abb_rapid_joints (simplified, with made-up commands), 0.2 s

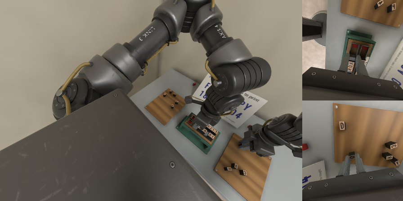R joints 105 16 -120 104 -61 8 63, 501 -136 39, 0 0 -100, -92 -40 0, 17. L joints 112 7 -108 125 -65 10 121, 382 62 106, 0 0 -100, 100 7 0, 21. Torso joints 663. Base. Camera 98 56 550, 38 45 -81, 77 -64 0
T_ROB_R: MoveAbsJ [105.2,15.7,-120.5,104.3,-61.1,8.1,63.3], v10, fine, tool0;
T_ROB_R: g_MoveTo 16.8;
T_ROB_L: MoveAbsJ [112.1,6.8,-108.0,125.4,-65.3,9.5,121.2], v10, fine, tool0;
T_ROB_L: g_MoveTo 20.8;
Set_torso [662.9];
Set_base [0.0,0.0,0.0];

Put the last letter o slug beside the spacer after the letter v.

T_ROB_R: MoveAbsJ [108.3,15.1,-118.1,106.2,-63.0,10.8,65.8], v150, fine, tool0;
T_ROB_R: g_MoveTo 0.0;
T_ROB_L: MoveAbsJ [114.7,8.2,-106.1,125.9,-65.9,12.8,121.1], v150, fine, tool0;
